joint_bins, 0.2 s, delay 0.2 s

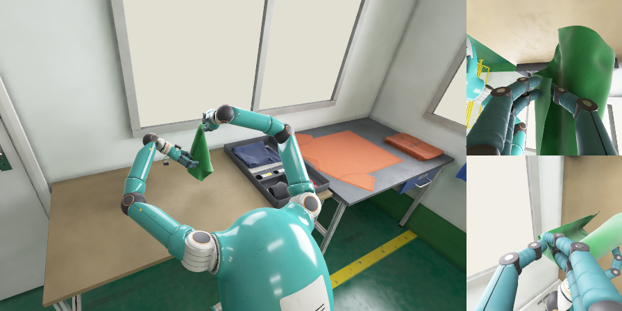R joints 158 46 -74 85 73 -93 -110, 609 -3 1188, 82 1 -57, -57 -1 -82, 0, tips 0 -1 144, 12 3 146, -12 3 148. L joints 111 57 -44 70 -50 89 32, 575 61 1003, -22 -79 -57, 96 -27 0, 7, tips 0 12 145, 12 -13 147, -12 -12 147. Torso joints 301. Base. Camera -370 435 1727, 70 -45 -55, -49 -87 8

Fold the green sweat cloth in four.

128 128 128 128 128 128 128 0 128 128 128 128 128 128 128 128 128 129 127 127 127 128 129 129 0 128 127 128 128 131 128 128 131 128 128 128 128 128
